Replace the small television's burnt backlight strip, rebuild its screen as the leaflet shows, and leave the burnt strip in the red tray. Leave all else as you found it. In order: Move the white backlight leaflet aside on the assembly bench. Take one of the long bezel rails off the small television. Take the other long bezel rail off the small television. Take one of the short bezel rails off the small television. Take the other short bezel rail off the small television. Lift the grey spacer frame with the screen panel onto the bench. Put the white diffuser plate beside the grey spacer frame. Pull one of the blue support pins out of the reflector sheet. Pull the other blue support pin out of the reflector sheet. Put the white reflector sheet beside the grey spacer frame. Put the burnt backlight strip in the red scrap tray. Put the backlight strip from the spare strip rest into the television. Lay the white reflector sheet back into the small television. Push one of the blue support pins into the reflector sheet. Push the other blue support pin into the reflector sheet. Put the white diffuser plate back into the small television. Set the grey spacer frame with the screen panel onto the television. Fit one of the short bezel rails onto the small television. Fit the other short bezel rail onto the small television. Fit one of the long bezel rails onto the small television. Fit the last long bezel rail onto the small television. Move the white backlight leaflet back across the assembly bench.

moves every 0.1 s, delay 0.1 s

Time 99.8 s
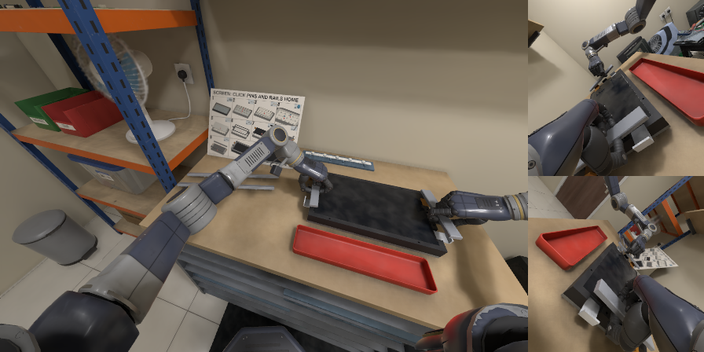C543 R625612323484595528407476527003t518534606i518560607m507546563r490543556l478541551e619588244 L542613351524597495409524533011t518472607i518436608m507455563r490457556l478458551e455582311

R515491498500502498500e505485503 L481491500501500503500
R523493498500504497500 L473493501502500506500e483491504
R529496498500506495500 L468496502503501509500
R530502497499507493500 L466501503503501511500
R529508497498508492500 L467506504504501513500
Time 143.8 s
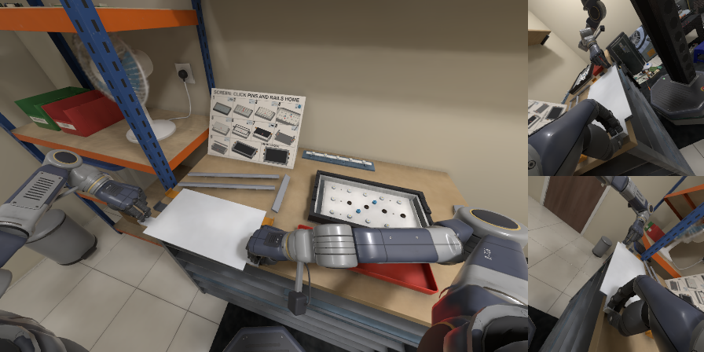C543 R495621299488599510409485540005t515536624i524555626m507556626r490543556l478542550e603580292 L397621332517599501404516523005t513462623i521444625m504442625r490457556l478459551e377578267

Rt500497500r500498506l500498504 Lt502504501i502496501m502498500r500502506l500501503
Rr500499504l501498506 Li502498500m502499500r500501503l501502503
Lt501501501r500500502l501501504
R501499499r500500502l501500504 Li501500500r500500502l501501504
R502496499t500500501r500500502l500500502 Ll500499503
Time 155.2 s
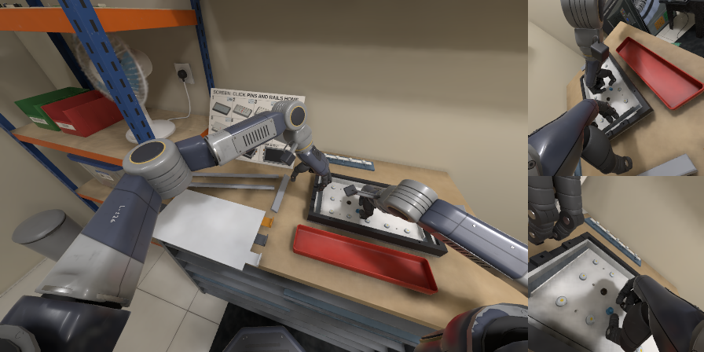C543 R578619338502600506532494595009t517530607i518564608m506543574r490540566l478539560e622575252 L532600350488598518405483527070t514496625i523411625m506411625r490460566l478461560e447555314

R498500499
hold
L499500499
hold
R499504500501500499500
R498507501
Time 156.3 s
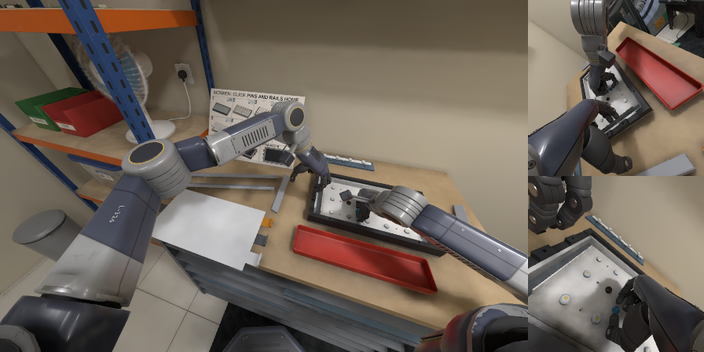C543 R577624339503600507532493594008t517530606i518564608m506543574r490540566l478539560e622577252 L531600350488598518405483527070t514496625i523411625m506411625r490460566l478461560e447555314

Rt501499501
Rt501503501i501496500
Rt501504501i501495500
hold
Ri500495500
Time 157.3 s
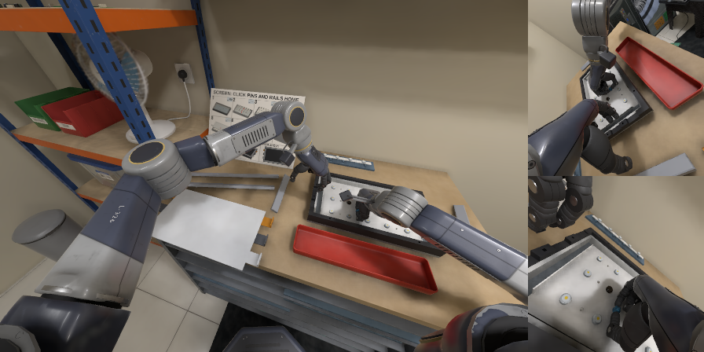C543 R577624339503600507532493594002t517534605i519558607m507543573r490540565l479539559e622578253 L531600350488598518405483527070t514496625i523411625m506411625r490460566l478461560e447555314

Rt501509497i501491496m500500497r500500497l501500497
Ri502491496m500500497r500500497
R500502500m500500497l501500498
R500501500m500500497r500500497l500500498
R499499499
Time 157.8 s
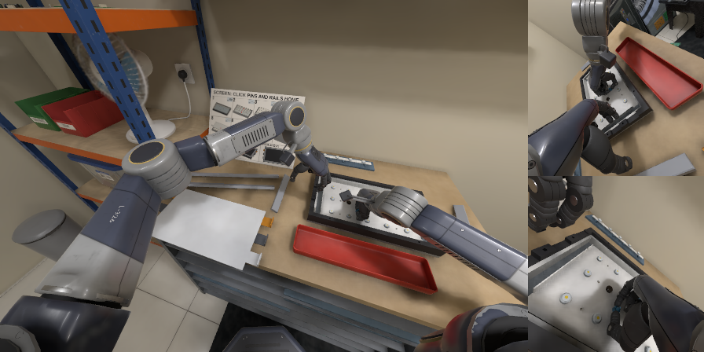C543 R577624339503600507532493595001t517534605i519558607m507544568r490540561l479539555e622578253 L531600350488598518405483526070t514496625i523411625m506411625r490460566l478461560e447555314

R499497499i501491495m500500497r500501497l500500498
R499496499t501510496i501490495m500500497l500501498
R499496499
Rt501511494m500501498r500501498
Rt501508496i501492496r500501499
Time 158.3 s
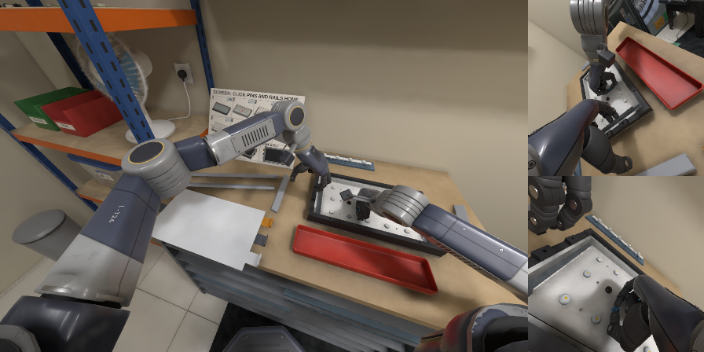C543 R577623339503600506532493595001t517534607i519557609m507544564r490541558l479540552e622577252 L531600350488598518405483527070t514496625i523411625m506411625r490460566l478461560e447555314

Rt500503498i500497498m500500501r499500500
Rt500499500i500501500m500499501r500499501
Rt500497500i500502499
Rt500496501i500504499
Rt500496500
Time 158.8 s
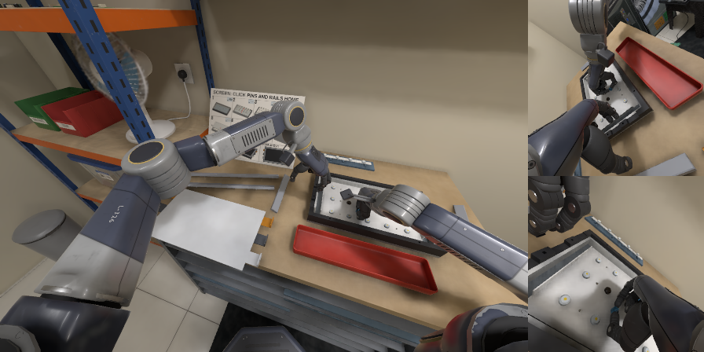C543 R577623339503600507532493595004t517532607i518559608m507544564r490540558l479540552e622577252 L531600350488598518405483526070t514496625i523411625m506411625r490460566l478461560e447555314

Rt500499500i499504500m500500504r500500502l500499502
Rt500501499m500500506r500501505l500499505
Ri500501500m500500506
R499502499m500500506r500500503
R499504499r500500502l500500502
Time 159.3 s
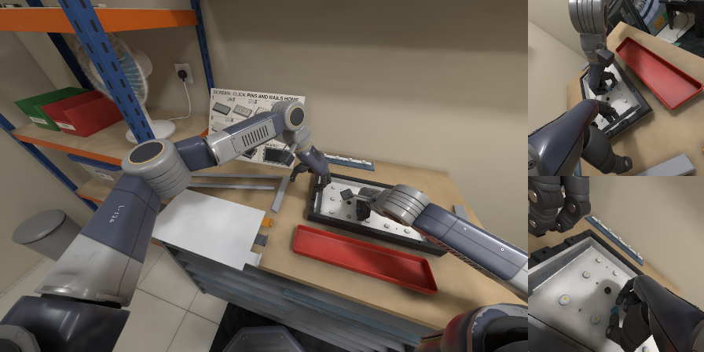C543 R577623339503600507532493595007t517531606i518563608m507543570r490541562l478539557e622577252 L531600350488598518405483527070t514496625i523411625m506411625r490460566l478461560e447555314

R499505499r499500502
R499505499l500500502
Rr500500502
Rl501500501
Rt500503501i500496500
Rt500504501i500495500
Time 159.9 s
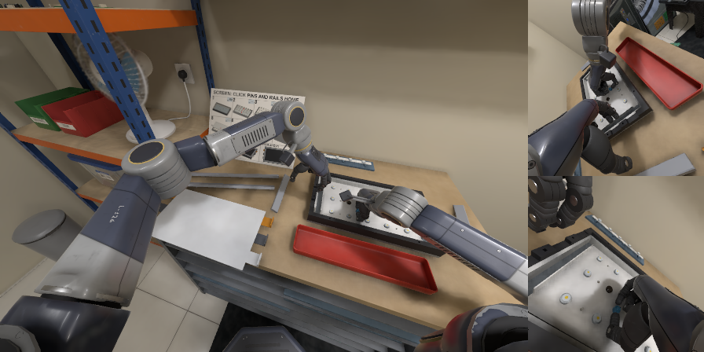C543 R577624339503600507532493594006t517532605i518563608m507543574r490541565l478539559e622578253 L531600350488598518405483526070t514496625i523411625m506411625r490460566l478461560e447555314

Ri500495500
Rt501498501i501495500
Rt501499500i501498499
Rt501504498i501495497m500500498r500500498l500500499
Rt501509496i501493495m500500497r500500497l500500497
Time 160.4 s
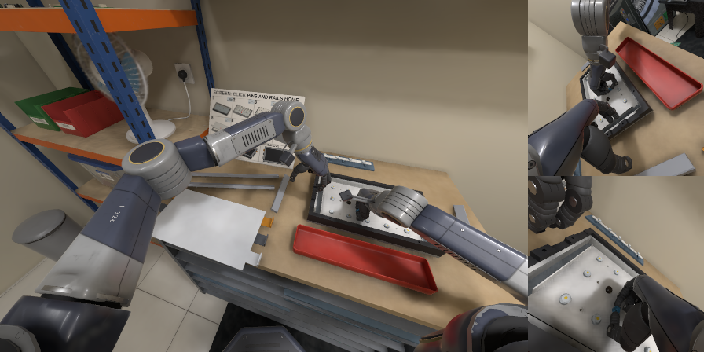C543 R577624339503600507532493594002t517533606i519558608m507543574r490541566l479539559e622578253 L531600350488598518405483527070t514496625i523411625m506411625r490460566l478461560e447555314

Ri501492496m500500497
Rt501510496i502491495m500500497r500500497l501501497
Rt501509496m500500497r500500497l501501498
Rm500500497l501501498
R499500499m500500497r500500497l500500498
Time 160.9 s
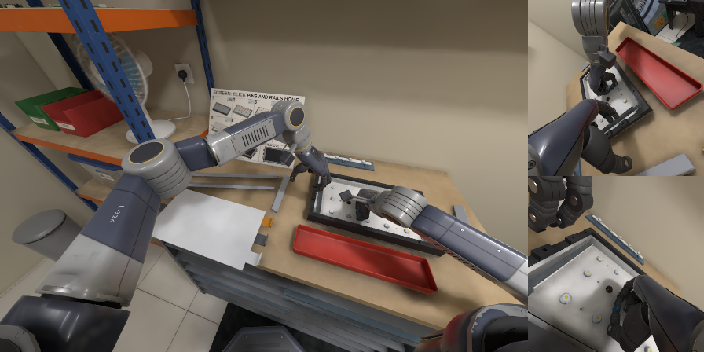C543 R577624339503600507532493594001t517535605i519558607m507543569r490541561l479540555e622578253 L531600350488598518405483526070t514496625i523411625m506411625r490460566l478461560e447555314

R499499499
R499497499m500500497r499501497l500500498
R499495499
R499494499t501510495i501490495m500501498l500501498
R499493499
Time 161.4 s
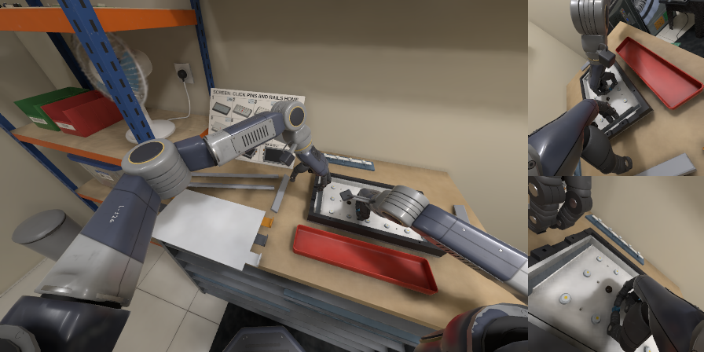C543 R577624339503600506532493595001t517534606i519557608m507543565r490541558l479540552e622577252 L531600350488598518405483527070t514496625i523411625m506411625r490460566l478461560e447555314

R499493499m500501498r500501499l500501499
R499495499
hold
hold
hold
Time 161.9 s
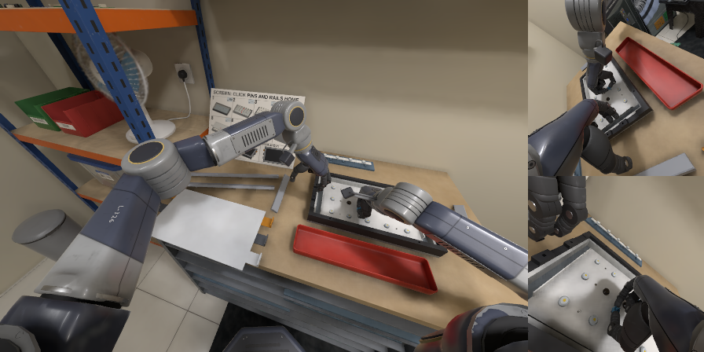C543 R577621339503600507532493594001t517535606i518557608m507545562r490542556l478541551e622576253 L531600350488598518405483526070t514496625i523411625m506411625r490460566l478461560e447555314

hold
Rt502510496r500501499
R499499499t502508497i502492496
R499495499t501507497i501493496
R498490499t501506498i501494497
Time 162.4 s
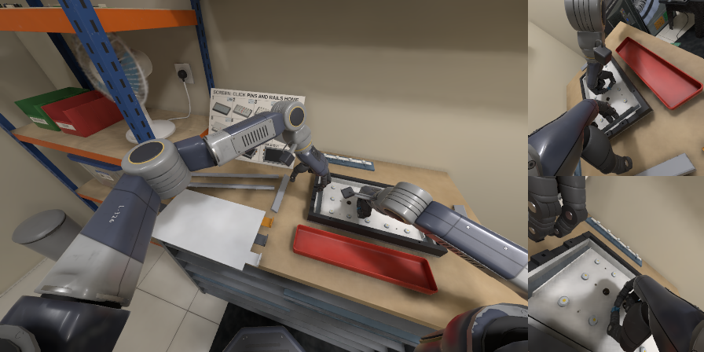C543 R577621339503600507532493594001t518534606i519557608m507545562r490543556l478541551e622576253 L531600350488598518405483527070t514496625i523411625m506411625r490460566l478461560e447555314

R494484497t501505498i501495497e501488506
R489481494m500500501e501487508
R478484491t501504498i501496498r500500501l500500501e499489516
R467491487i500496498m500500502e496495524
R460497484r500499502e492497532
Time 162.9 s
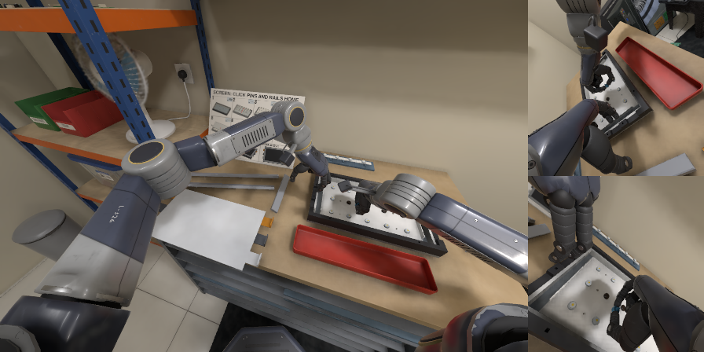C543 R570613336503600507532493595002t518534606i519557608m507545563r490543556l478541551e622571256 L531600350488598518405483527070t514496625i523411625m506411625r490460566l478461560e447555314

R458499483m500500502l501499501e489498537
R461501484l501499501e486500538
R466502486m500500502r500500501e485500535
R478504491l500500501
R489505495500500500500i501497498
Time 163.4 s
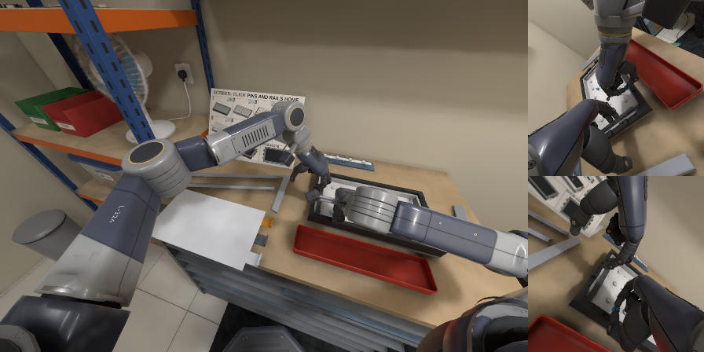C543 R551613328503600507532492594002t518534606i518557608m507544566r490542558l479540553e616571274 L531600350488598518405483526070t514496625i523411625m506411625r490460566l478461560e447555314

R495503497t500503499
Rr500500501
hold
hold
hold
R500502500
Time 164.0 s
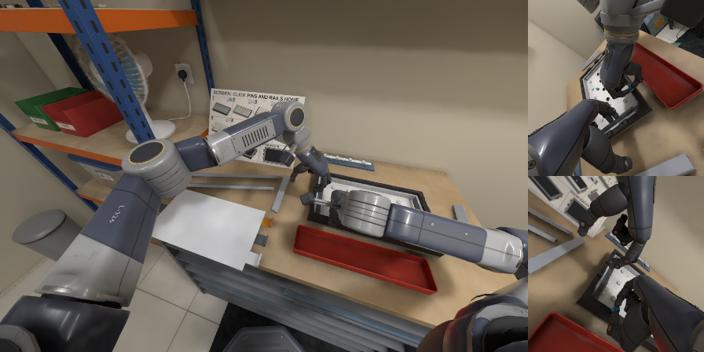C543 R549614328503600507532493594002t518534606i519558608m507545566r490542559l478541553e615572278 L532600350488598518405483527070t514496625i523411625m506411625r490460566l478461560e447555314

R500504499
R499505499
R499505499
R499506499
R499506499
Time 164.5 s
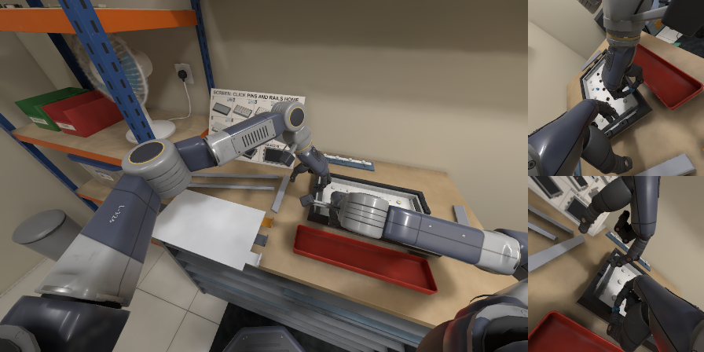C543 R549616328503600507532493594002t518534606i519558608m507545566r490542559l478541553e615573277 L531600350488598518405483527070t514496625i523411625m506411625r490460566l478461560e447555314

R499505499
hold
R500502499
hold
hold
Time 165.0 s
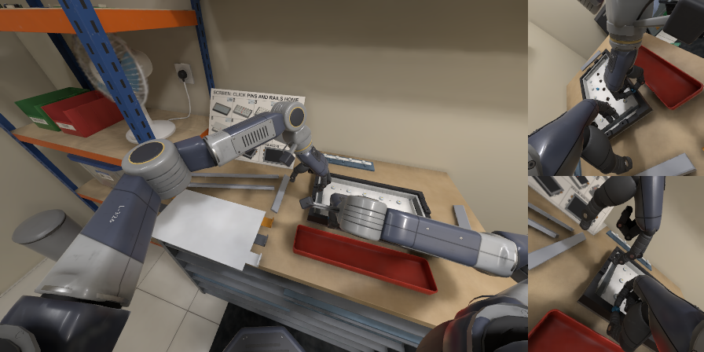C543 R550617328503600507532493594002t518534606i519558608m507545566r490542559l478541553e615574277 L531600350488598518405483527070t514496625i523411625m506411625r490460566l478461560e447555314

R499500499
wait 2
Rt500502499i500498499
Rt500500499i500499500
Rt500498500i500502500
Rt500497501i500503500
Rt500496500i500504499
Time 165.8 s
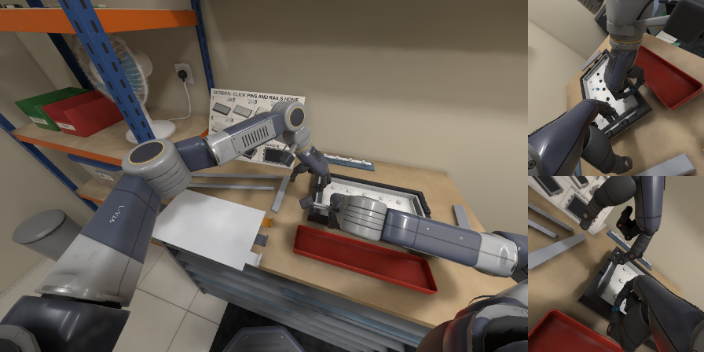C543 R549617328503600507532493594003t517533606i519558609m507545566r490542559l478541553e615574277 L531600350488598518405483527070t514496625i523411625m506411625r490460566l478461560e447555314

Ri500504500
Rt500499500i499503500m500499504r500500502l500500502
Rm500499505l500500503
R499498499m500500505
R500493499m499500504r500500502
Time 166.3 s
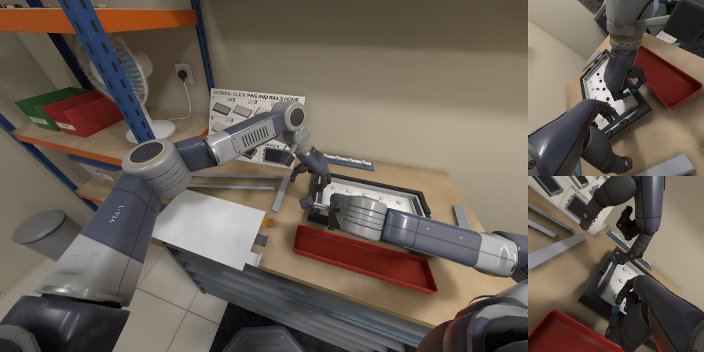C543 R549617328503600507532493594009t517530607i518563608m507544570r490542561l478540555e615574277 L531600350488598518405483527070t514496625i523411625m506411625r490460566l478461560e447555314

R505488502l500500502
R514483506r500500502e508488488
R525483510m500500501r500500502e512488477
R536487515e513492468
R543492519r500499501l501499501e513497464
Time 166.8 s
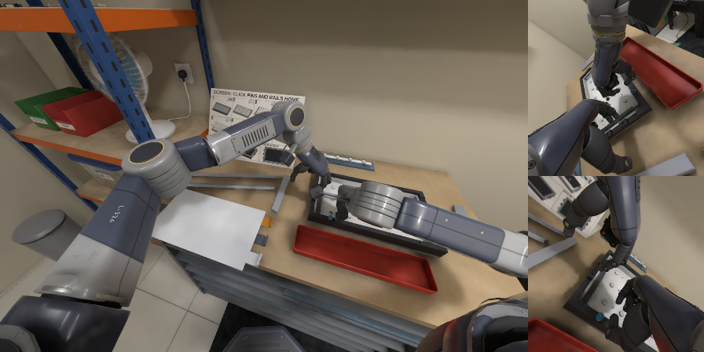C543 R556610331503600507532493594009t517530607i518564608m506543574r490542564l478540558e618570271 L532600350488598518405483527070t514496625i523411625m506411625r490460566l478461560e447555314

R546495520r500499501e510500466
R546499520e506502473
R545503520r500499501l500499501e504503478
R543507519e502505484
R540510517e501506488
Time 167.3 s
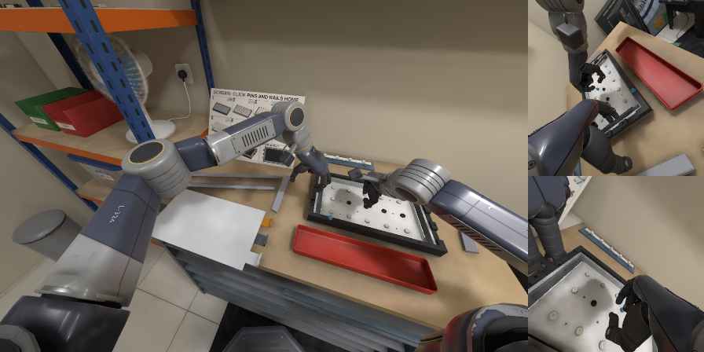C543 R580608342503600506532493595009t517530607i518564608m506543574r490541565l479539559e623570255 L531600350488598518405483527070t514496625i523411625m506411625r490460566l478461560e447555314

R532515513e500508492
R520520507e499510495
R509521503e499510497
R502516501
R499509499
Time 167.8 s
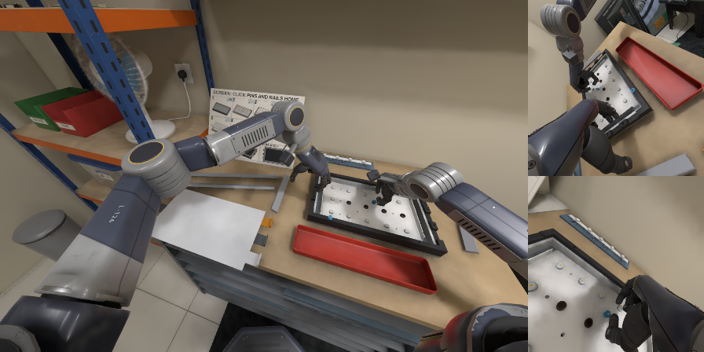C543 R595617348502600507532493595009t517530607i518564608m506543574r490540566l478539560e622575250 L531600350488598518405483527070t514496625i523411625m506411625r490460566l478461560e447555314

hold
hold
R499501499
hold
hold
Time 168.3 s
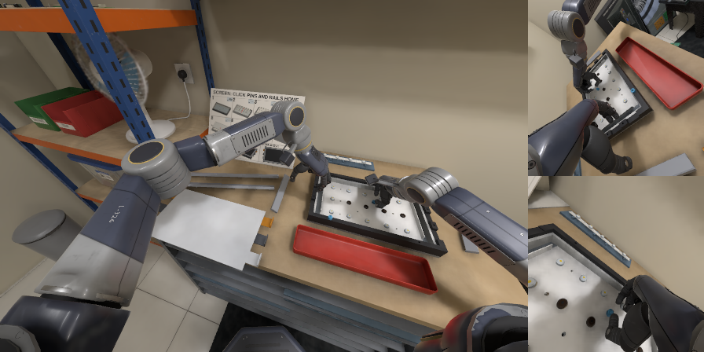C543 R595619349503600507532493594009t517530607i518564608m506543574r490540566l478539560e622576250 L531600350488598518405483527070t514496625i523411625m506411625r490460566l478461560e447555314

hold
R499504499500501500500
R499508499
R499511499
R499512499
R499510499
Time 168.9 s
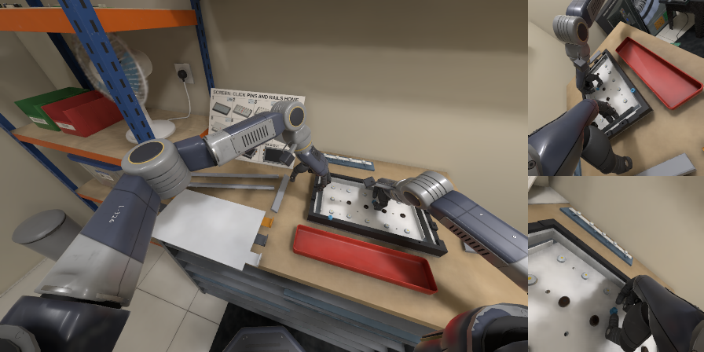C543 R595623349503600507533493594009t517530607i518564608m506543574r490540566l478539560e622578250 L531600350488598518405483527070t514496625i523411625m506411625r490460566l478461560e447555314

R500507499
R500505499
R500505499
Rt500504501i501495500
hold
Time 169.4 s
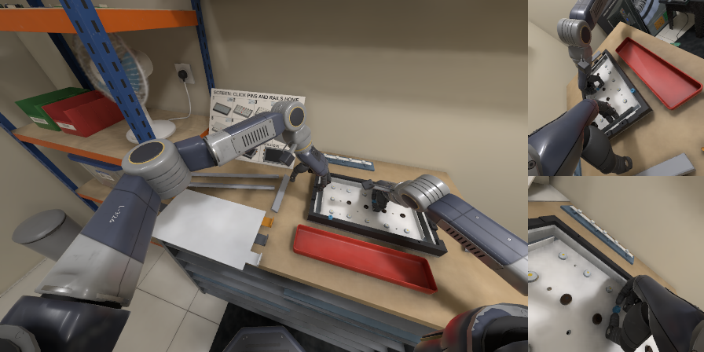C543 R596624349503600507533492594008t517531605i518564608m506543574r490540566l478539560e622580250 L532600350488598518405483526070t514496625i523411625m506411625r490460566l478461560e447555314

Ri500495500
Ri500495500
Rt500497501i500499500
Rt501501499i501497498m500500499r500500499l501501499
Rt501505497i501494496m500500497r500500497l501500497
Rt501508497i501492496l501500497
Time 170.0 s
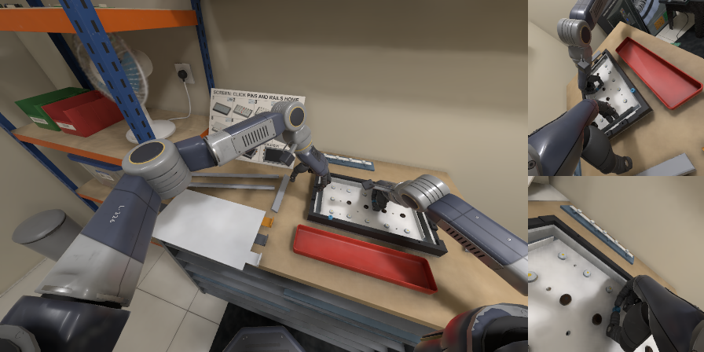C543 R596624349503600507533493594002t518534604i519558607m506543573r490540565l479539559e622580250 L532600350488598518405483527070t514496625i523411625m506411625r490460566l478461560e447555314

Rm500500497r500500497l501500497
Rt501508498i502490496m500500497r500500497l501500497
R500503499m500500497
R500502499t501508497m500500497r500500497l500500498
R499501499
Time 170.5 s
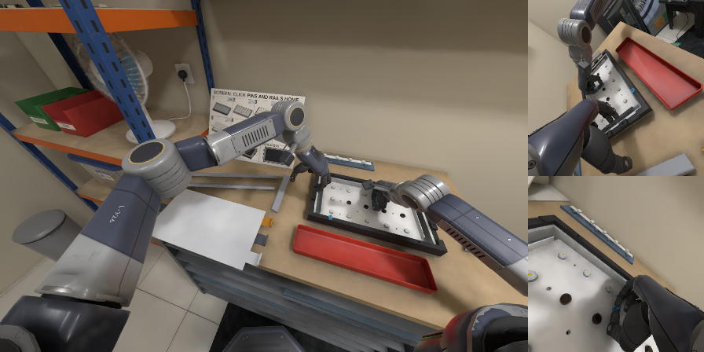C543 R596624349503600507533492594001t518534605i519558608m506544568r490540561l480539555e622580250 L532600350488598518405483527070t514496625i523411625m506411625r490460566l478461560e447555314

R499499499m500500497r500501497l500501498
R499497499
R499497499m500500497l500501498
R499496499t500510495i501489494m500501498r499501498
hold
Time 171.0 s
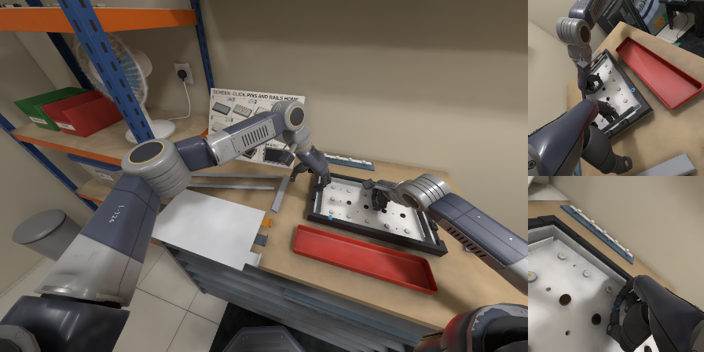C543 R595624348503600507533493594001t518534606i519557608m506544564r491541557l479540552e621580249 L531600350488598518405483527070t514496625i523411625m506411625r490460566l478461560e447555314

Rt500506497i501494497r500501500
Rt501500500i501500500m500499501r501499501l500500501
Rt501498500i501502500
Rt500497500i500503499
Rt500496501i500504499
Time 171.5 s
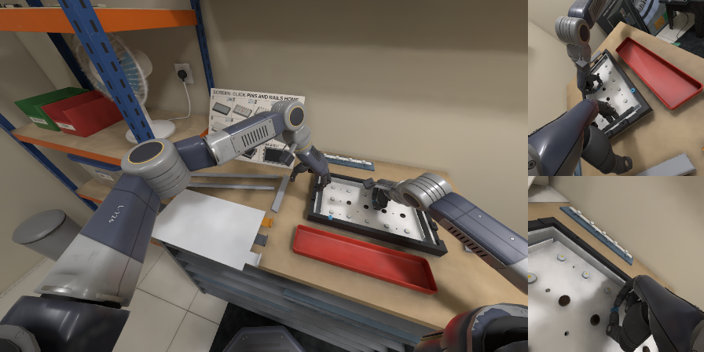C543 R595623349503600507533492594003t518533606i519558609m506543564r491541557l478540552e622579249 L531600350488598518405483526070t514496625i523411625m506411625r490460566l478461560e447555314

Rt500499500i500504500m500500502r500500502l500500501
Ri500503500m500500506r499500504l501498503
R499501499m500500506r499499504l501499505
R499502499t499500500i499500500m500500506r499500505l500499504
R499503499i499500500m500500504r500500504l500500503
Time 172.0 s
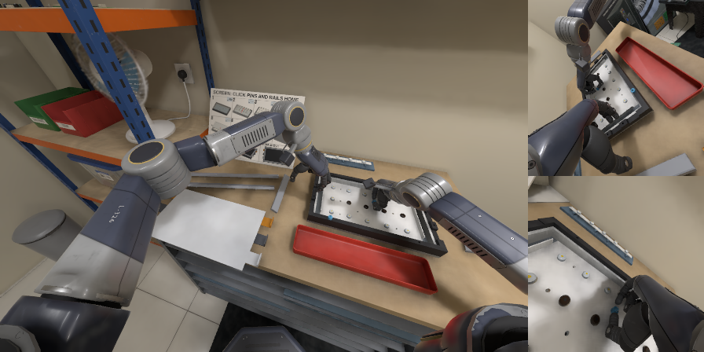C543 R595623349503600507533493594007t518531606i519563608m506543570r490540562l479539556e622579249 L531600350488598518405483527070t514496625i523411625m506411625r490460566l478461560e447555314

R499505499
R499505499r500500502l500500502
R499504499m500501501
R500504499
hold
Rt501504501i501494500
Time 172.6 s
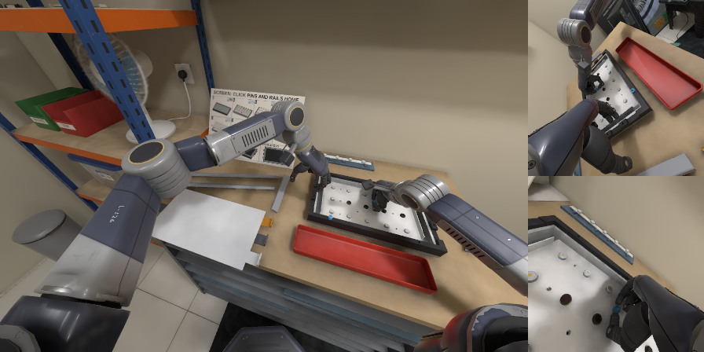C543 R595624349503600507533492594007t517532606i518563608m506544574r490540566l478539559e622580250 L531600350488598518405483526070t514496625i523411625m506411625r490460566l478461560e447555314

Rt500504501
hold
Rt500498501i500499500
Rt500502499i500496498m500500499r500500499l501500499
Rt501505497i501493496m500500497r500500497l501500497
Rt501509496i501491495
Rm500500497r500500497l501500497
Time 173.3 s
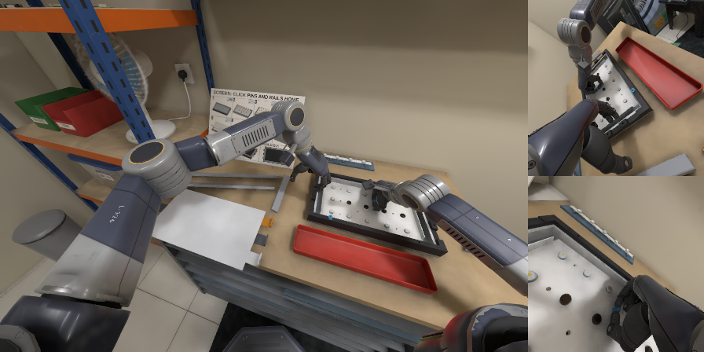C543 R596624349503600507533493594002t518534605i518558607m506544572r490540564l479539558e622580249 L531600350488598518405483526070t514496625i523411625m506411625r490460566l478461560e447555314

Ri502490495m500500497r500500497l501501497
Rm500500497
R499502499t501509496m500500497r500500497l500500498
R499500499m500500497r500501497l500500498
R499498499e501494502
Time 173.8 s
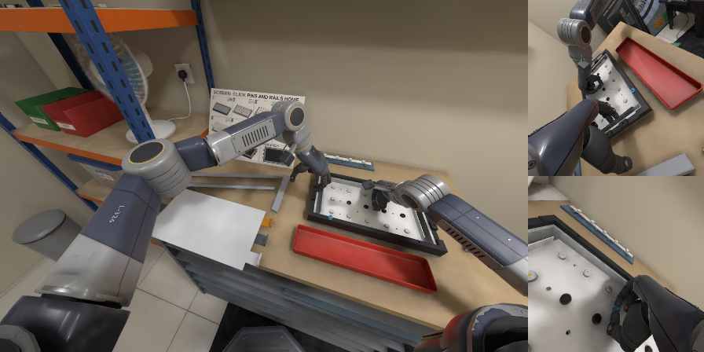C543 R595624349503600507533493594001t518534605i519558608m506544568r490540560l479539554e622580249 L531600350488598518405483527070t514496625i523411625m506411625r490460566l478461560e447555314

R499497499m500500497r500501498l500501498
R499495499
R499493499
R499493499m500501498r499501499l500501499
R499494499t501511495i502489494
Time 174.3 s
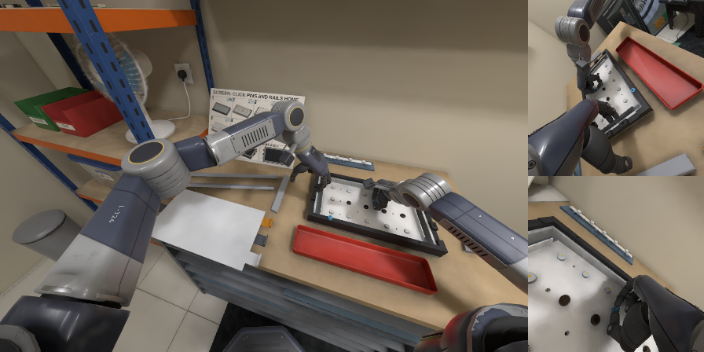C543 R595623348503600507533493594001t518534606i519557608m506544564r490541557l479540552e622579249 L531600350488598518405483527070t514496625i523411625m506411625r490460566l478461560e446555314

R499496499
Rr500502499l500501500
hold
hold
hold
